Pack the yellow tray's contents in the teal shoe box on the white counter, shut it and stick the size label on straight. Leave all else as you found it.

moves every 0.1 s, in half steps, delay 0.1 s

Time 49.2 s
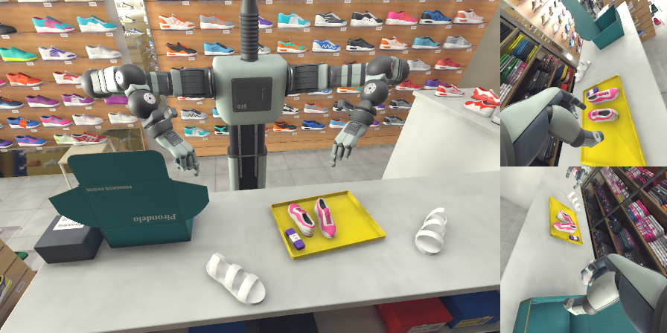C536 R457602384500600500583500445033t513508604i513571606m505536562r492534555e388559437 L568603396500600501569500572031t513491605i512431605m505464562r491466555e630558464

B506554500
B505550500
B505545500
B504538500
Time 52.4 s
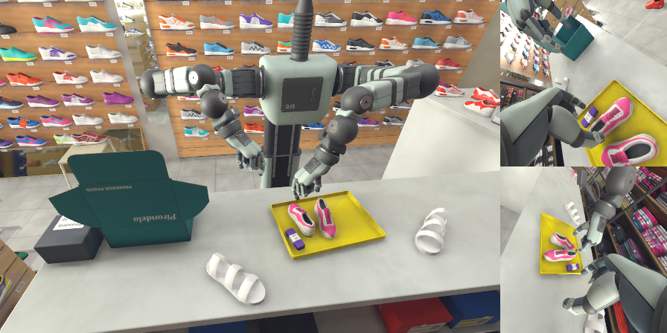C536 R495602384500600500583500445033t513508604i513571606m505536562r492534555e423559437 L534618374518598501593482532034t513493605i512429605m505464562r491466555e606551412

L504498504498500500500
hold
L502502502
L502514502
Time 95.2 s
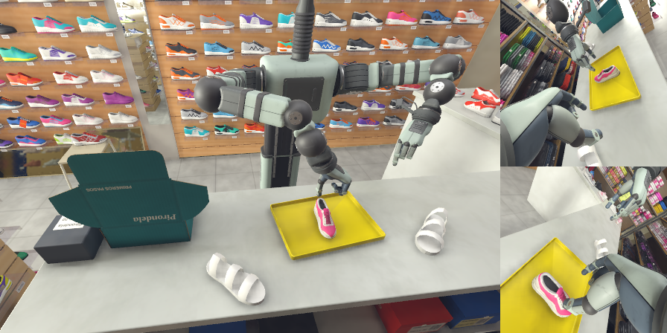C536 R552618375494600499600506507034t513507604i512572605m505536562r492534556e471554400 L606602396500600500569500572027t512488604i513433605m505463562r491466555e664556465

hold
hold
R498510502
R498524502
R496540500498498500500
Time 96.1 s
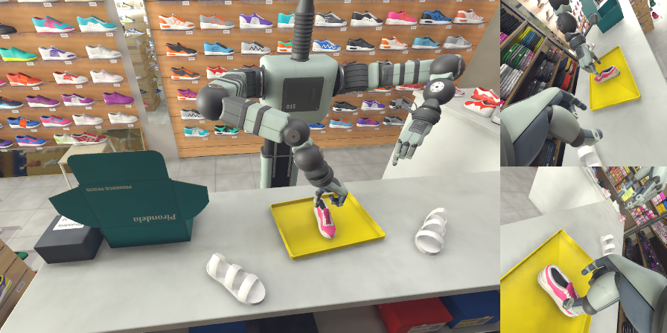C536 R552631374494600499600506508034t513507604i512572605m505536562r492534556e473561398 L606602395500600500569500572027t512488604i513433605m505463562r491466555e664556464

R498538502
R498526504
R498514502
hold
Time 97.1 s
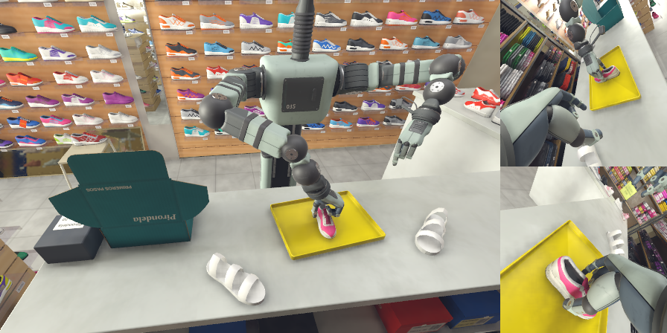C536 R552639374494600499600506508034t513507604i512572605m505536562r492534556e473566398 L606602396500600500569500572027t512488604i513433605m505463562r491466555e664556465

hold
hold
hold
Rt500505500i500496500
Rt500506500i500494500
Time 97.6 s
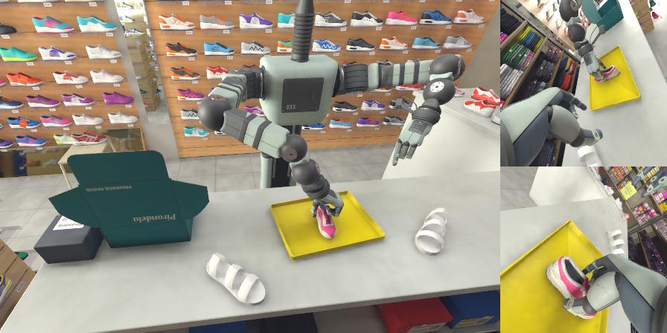C536 R552639374494600499600506508031t513509604i512570605m505536562r492534556e473566398 L606602396500600500569500572027t512488604i513433605m505463562r491466555e664556464

Rt500506500i500494500
Rt500504500i500495500
Rt500504500i500495500
Ri500495500
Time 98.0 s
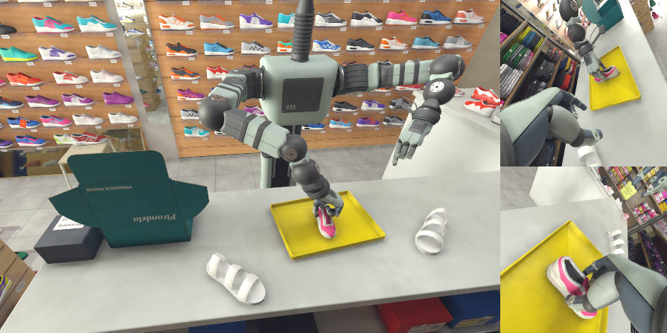C536 R552639374494600499600506508023t513514604i512564605m505536562r492534556e473566398 L606602396500600500569500572027t512488604i513433605m505463562r491466555e664556464

Rt500504500i500495500
Rt500504500i500496500
Rt500501500i500499500
Rt500507499i501492499m500500499r500500499
Rt501515497i502485496m500500497r500500497
Rt502519495i503481494
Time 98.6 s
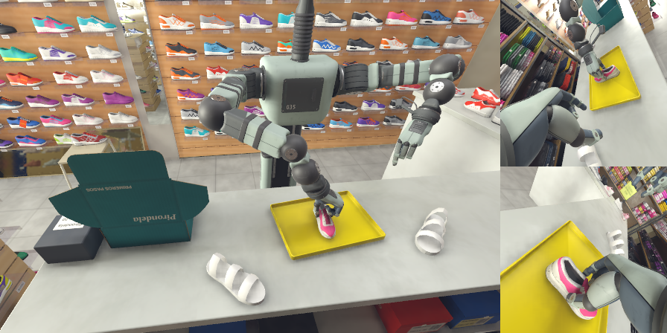C536 R552639374494600499600506508018t513517604i513559605m505536561r492534554e473566398 L606602396500600500569500572027t512488604i513433605m505463562r491466555e664556464

R498490502t501519495m500500497
R498472502t501520495i502481495m500500497r500500498
R498450502r500500498
R498430502m500500497r500500498
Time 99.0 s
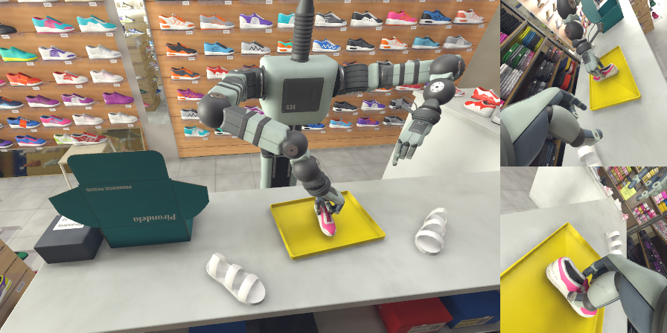C536 R552633374494600499600506508015t513520604i512557605m505536557r492534551e472562398 L606602395500600500569500572027t512488604i513433605m505463562r491466555e664556464

R494422504500502500500t502518495r500500498
R484426505500506500500
R466436506500510500500i503483494m500501498r500500498
R445450509502516500500e447484519
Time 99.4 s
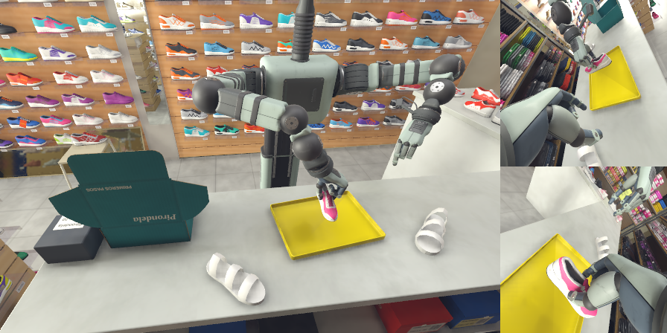C536 R548617374494600499600506504014t513520604i512556605m506537555r492534549e467553401 L606602396500600500569500572027t512488604i513433605m505463562r491466555e664556465

R425462512502524500500e429496526
R409472515500530500500m500501499r500501499
R401476517500532500500
R403476519502530500500
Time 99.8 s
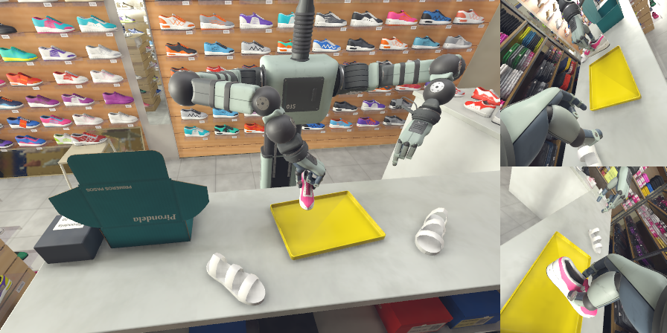C536 R527610378495600500598505479014t513520604i513556605m505538553r492535548e449552410 L605602396500600500569500572027t512488604i513433605m505463562r491466555e664556464

R405476517502530500500
R405476515500532500500r500501499
R403476515500532500500
R401476517502532500500e441516567
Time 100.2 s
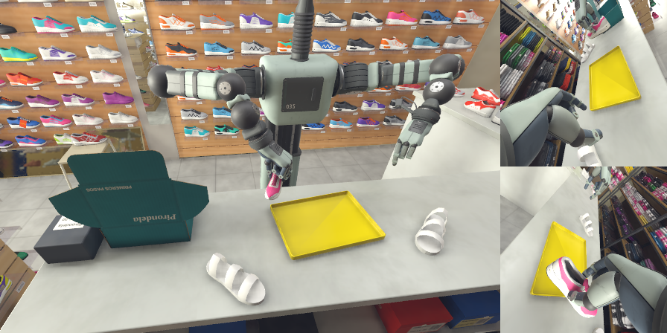C536 R508606381495600501591505459014t513520604i513556605m505538553r492535547e432553424 L605602396500600500569500572027t512488604i513433605m505463562r491466555e664556464

R413480516502528500500
R435484511500520500500
R462488508500512502500
R486494503500506502500
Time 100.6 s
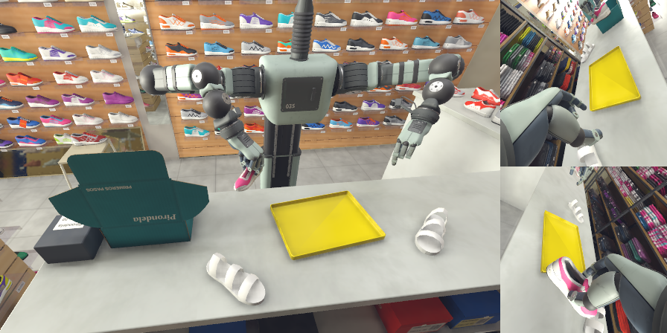C536 R493602383496600503583505444014t513520604i513556605m505538553r492536547e424556435 L605602396500600500569500572027t512488604i513433605m505463562r491466555e664556464

hold
hold
hold
hold
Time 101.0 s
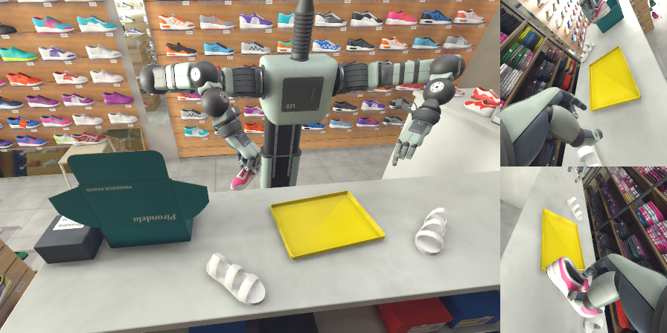C536 R493602383495600503583505444014t513520604i513556605m505538553r492536547e424555435 L605602395500600500569500572027t512488604i513433605m505463562r491466555e664556464

hold
hold
hold
B500498500
B499493500
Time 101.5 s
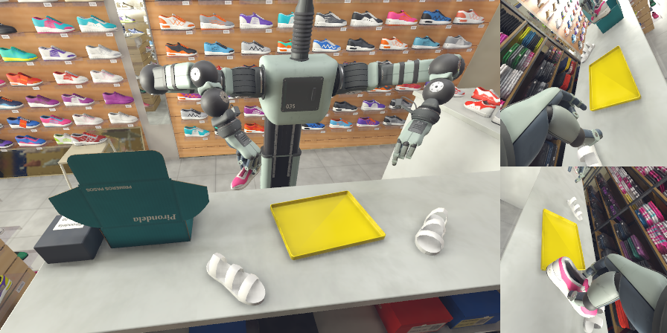C536 R493602383495600503583505444014t513520604i513556605m505538553r492536547e424555435 L605602396500600500569500572027t512488604i513433605m505463562r491466555e664556464

B498486500
R494500504 B497478500
B497471500
B496464500
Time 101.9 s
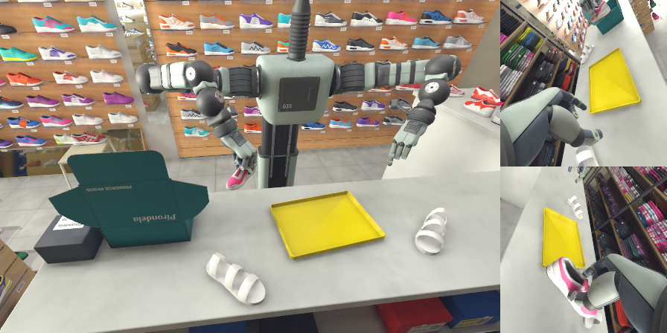C536 R485602383495600503583506444014t513520604i513556605m505538553r492536547e415556436 L597602396499600500569500572027t512488604i513433605m505463562r491466555e655556464

B495458500
B495453500
B494447500
B493443501
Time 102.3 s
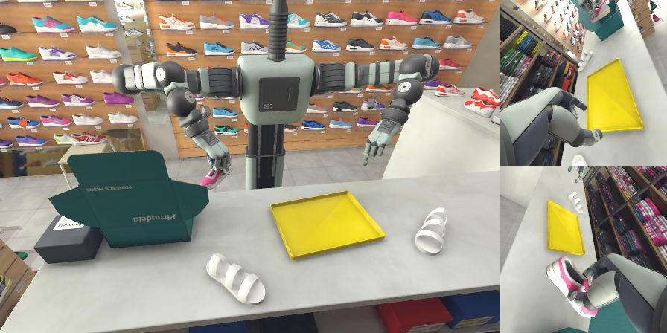C536 R464602383495600503583506444014t513520604i513556605m505538553r492536547e394555436 L576602396500600500569500572027t512488604i513433605m505463562r491466555e634556465

B493440501
B493438500
B492436500
B492435500
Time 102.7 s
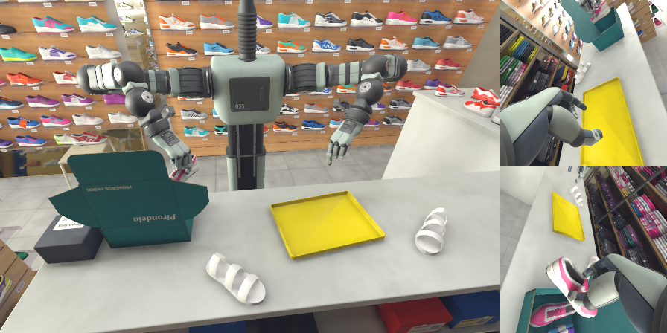C536 R435602384495600503583505444014t513520604i513556605m505538553r492536547e366555436 L548602396500600500569500572027t512488604i513433605m505463562r491466555e607556465

B492434500
B493435500
B493437500
B493439500
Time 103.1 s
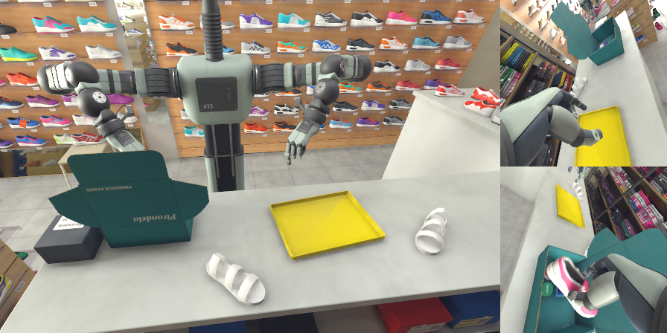C536 R410602384495600503583505444014t513520604i513556605m505538553r492536547e337555436 L522602397500600500569500572027t512488604i513433605m505463562r491466555e577556465

B493443501
B494448501
B495452500
B495457500
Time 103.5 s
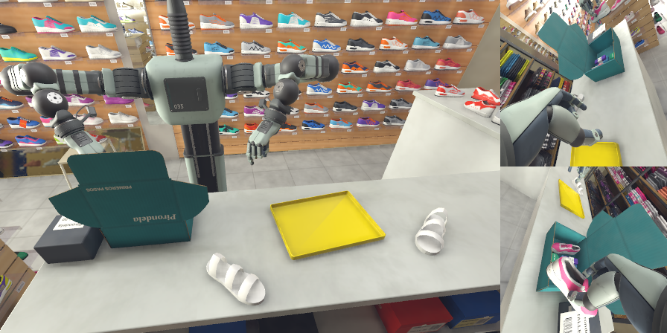C536 R384602384496600503583505444014t513520604i513556605m505538553r492536547e313555436 L496602397500600500569500572027t512488604i513433605m505463562r491466555e553556466

B495463500
B496470500
B498476500
B498483500
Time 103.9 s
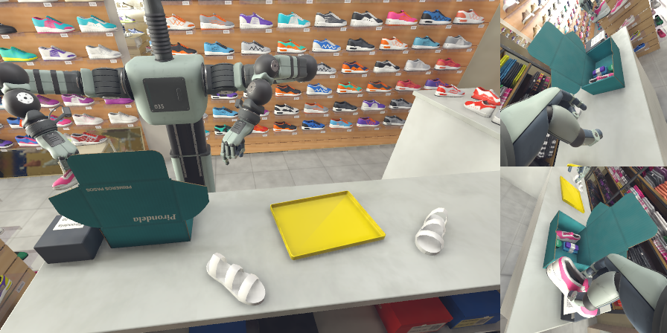C536 R369602384496600503583505444014t513520604i513556605m505538553r492536547e299555436 L481602397500600500569500572027t512488604i513433605m505463562r491466555e539556466

B499491500
hold
hold
hold
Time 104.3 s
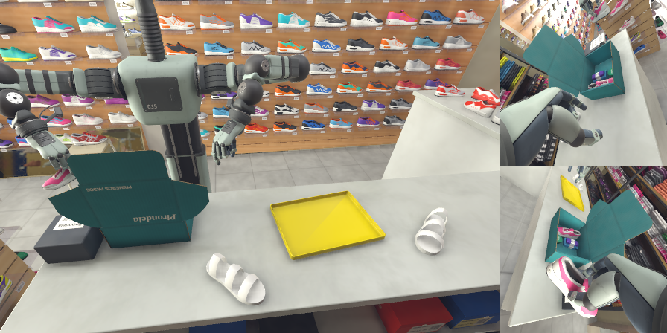C536 R366602384495600503583505444014t513520604i513556605m505538553r492536547e297555436 L478602397500600500569500572027t512488604i513433605m505463562r491466555e537556466

hold
hold
hold
hold
